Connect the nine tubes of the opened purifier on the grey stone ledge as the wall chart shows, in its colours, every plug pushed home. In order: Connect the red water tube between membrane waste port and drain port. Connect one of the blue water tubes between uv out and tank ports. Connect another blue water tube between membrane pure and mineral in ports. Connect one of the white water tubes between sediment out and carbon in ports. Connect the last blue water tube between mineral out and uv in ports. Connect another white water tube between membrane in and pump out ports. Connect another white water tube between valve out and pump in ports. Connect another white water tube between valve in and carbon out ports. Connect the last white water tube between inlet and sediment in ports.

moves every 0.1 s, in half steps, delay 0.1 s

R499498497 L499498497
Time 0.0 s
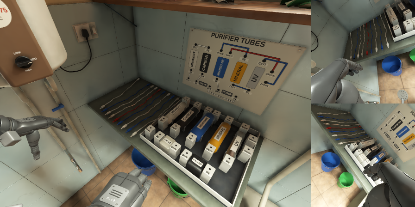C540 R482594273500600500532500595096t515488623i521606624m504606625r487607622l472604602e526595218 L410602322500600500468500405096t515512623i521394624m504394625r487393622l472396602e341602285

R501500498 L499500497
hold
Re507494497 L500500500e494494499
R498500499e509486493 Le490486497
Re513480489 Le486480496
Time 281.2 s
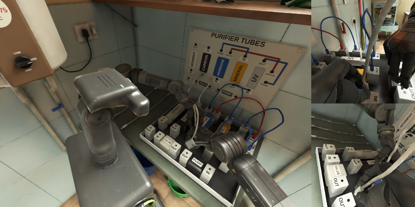C540 R539629335483598511496488599004t515538624i524560625m506556625r490543556l478542551e577601235 L548631359494584447403508523002t515465624i516441626m507455562r490456555l478458551e457593425

Rt503516494i497488495m500496498
hold
hold
hold
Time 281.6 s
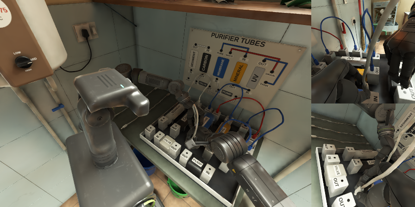C540 R539629335483598511496488599005t515538624i524560625m506556625r490543556l478542551e577601235 L548631359494584447403508523002t515465625i516441626m507455562r490456555l478458551e457593425

hold
hold
hold
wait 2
R494506494498500499500 L496502495505500508500
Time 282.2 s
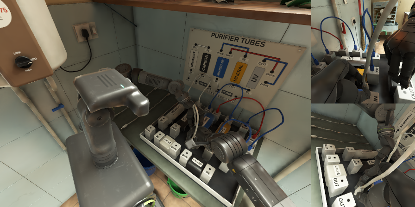C540 R539629335483598511496488599005t515538624i524560625m506556625r490543556l478542551e577601235 L548631359494584447403508523002t515465625i516441626m507455562r490456555l478458551e457593425

R491514488498500496500 L495508492509500512500
R489520484496500495500 L496512491511500516500
R490518485 L495516492511500516500
R493516491 L496516495
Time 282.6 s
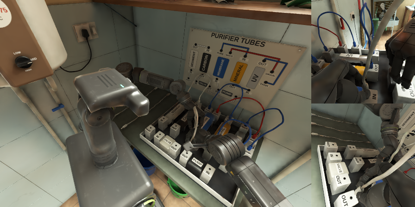C540 R538631334485598510495489599005t515538624i524560625m506556625r490543556l478542551e577601234 L548632358489586450403501523002t515465625i516441626m507455562r490456555l478458551e460591424

R495514497498500499500 L497514498504500505500
R497514501 L497514501
R497514501 L496514500
R498514499 L498512499
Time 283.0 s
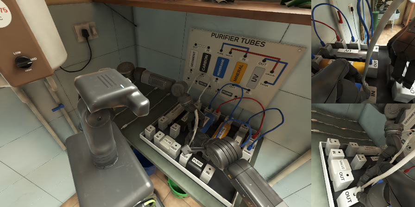C540 R537634333486599509495491599005t515538624i524560625m506556625r490543556l478542551e577602234 L547635358484587453403495523002t515465625i516441626m507455562r490456555l478458551e462590423

R498512499 L497510498t502483494i503516494r500501500
L498510499t502480492i503519492
L497508501t503477491i504522491
Lt503474489i505525490
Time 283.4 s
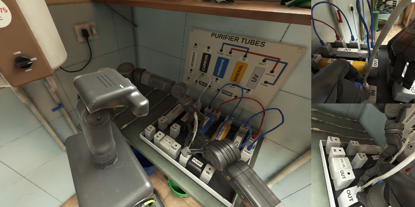C540 R537636333486599509495491599005t515538624i524560625m506556625r490543556l478542551e577603233 L547637358485587453403495523002t515464624i516441626m507455562r490457556l478458551e462591423

Lt503471487i505527488
Lt504469485i506530485
hold
R497502501t503522491i497484494m500494497 L497502498t504470486i506530486
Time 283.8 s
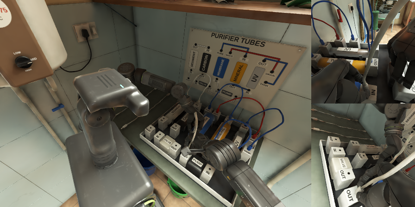C540 R537637333486599509495491599005t515538624i524560625m506556625r490543556l478542551e577603233 L547638358484587453403495523001t515464624i516441626m507455562r490457556l478458551e462591423

R497508501t503524489i497483493m500493496 L497508501i505529486e501496498
R498512499t504525489m500492496 L497514501
R497516498 L497518501t504471487
R498520499 L497520501
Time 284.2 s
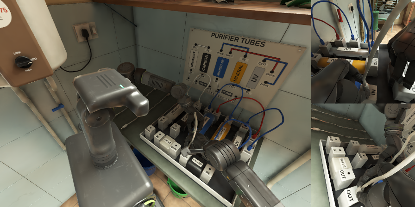C540 R537637333486599509495490599004t515539624i524560625m506556624r490543556l478542551e577604233 L547638358485587453403495523001t515464624i517441626m507455562r490457556l478458551e462591423

R497524501 L497524501i504528487
R498528499 L497528501
R497526501 L497530501
R498528499t503526488i497487496m500489495 L497526501t502472487i504528486
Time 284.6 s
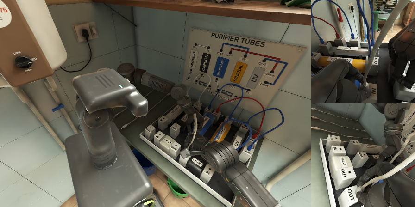C540 R537639333486599510495489599004t516539624i524560625m506555624r490543556l478542551e577605233 L547640358485587453403496523001t516464624i517441626m507455562r490457556l478458551e462592423

hold
hold
hold
R495514504 L497516501
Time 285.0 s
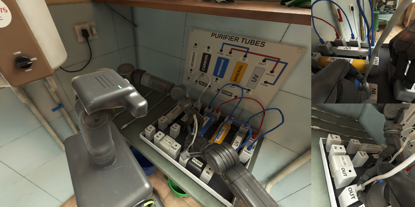C540 R537639332486599510496489599001t516541623i524563626m506552623r490543556l478542551e577605232 L548640358486587453403496523002t517465624i517442625m507455562r490457556l478458551e462592424

R495506504 L497508501
R495500504 L497502501
R495498504t501518493i498488496m499495497 L496498500t501478491i502521491
R495498504t500506498i499496499m500499499 L496498500t500492498i500507498
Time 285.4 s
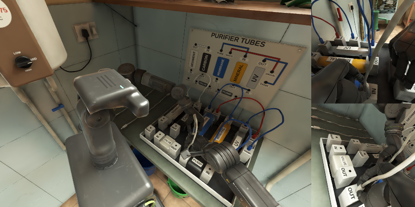C540 R537639332486599509495490599001t516541623i524563626m506551623r490543556l478542551e577605233 L548640358485587453403495523002t516465624i518442625m507455562r490457556l478458551e462592423

Rt500499500i500501500m500501500 Lt500501500i498500500
R496498502i500502500m501503501 Lt501502500i494498500
Rt500499500i500502500m500504501 Lt502502500i498499499
Rt500499500i500502500m500505501 Lt501502500i499498499
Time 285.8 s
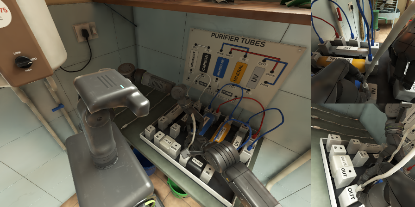C540 R537639332486599508495491599004t516539623i525565626m506551622r490543556l478542551e577605233 L547640358484587453403495523005t516468624i518440626m507455562r490457556l478458551e462592423

Rt500494500i499505500m500511502r500499501l500499501 Lt500506500i498495500m500501502r500501502l500501501
Rt499486500i499507499m501519502r500499502 Li498493500m500501505l500500503
Rt499486500i499504499m501520502r500498506l501498505 Lt499504500i498495500m500501506r500502506l501501504
Rt499491501i500501500m500512502r500499504l501499504 Lm500500505r500501504l502503504
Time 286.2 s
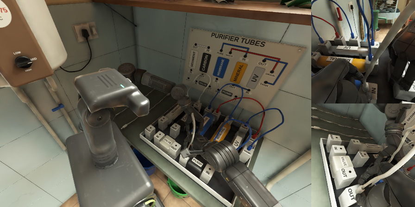C540 R537639333486599508495491599023t516530623i524570626m506565624r490542557l478541552e577605233 L547640358484587453403495523013t516473624i516434625m507456566r490458558l477459553e462592423

Rt500497501i500499500m500501501r500499507l501498504 Lm500499504l501502505
Rr500499505l501500504 Lm500499503r500502503
R500496500i500499500 L499496502m500500502r500502503
R504486500l500500503 L500490507m499500502r500501503l500500502
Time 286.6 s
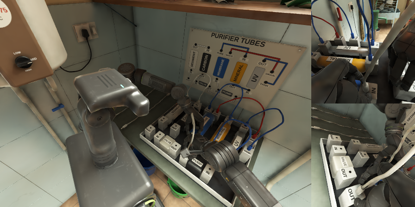C540 R537639333486599509495491599031t515524624i524570625m507570625r490540565l479539558e577605233 L547640358484587453403495523015t516474624i515433625m507455571r490460563l478461558e462592423

R509472501m500499500r500500501 L502482515
R518456501l500500501 L505474531m500500502r500499501
R525442501e497476493 L508470545501500498500r500499501
R531430500e496472495 L506464557504502498500r500499501
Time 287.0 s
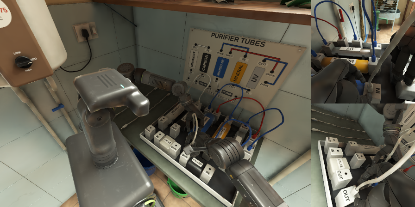C540 R540633333486599509495491599030t515524624i524569626m507569625r490540566l478539560e577603233 L548636362484587453403495523014t516474624i515433625m506456573r490460565l478461560e461592424

R533420499500502500500e496470495 L502456567510504494500m500501501
R528412491499504502500e497472498 L494452573517506491500
R522400487501506503500e492466498 L486452578524510487500
R512392479500508504500e491460499 L477462584528510484500e459484506
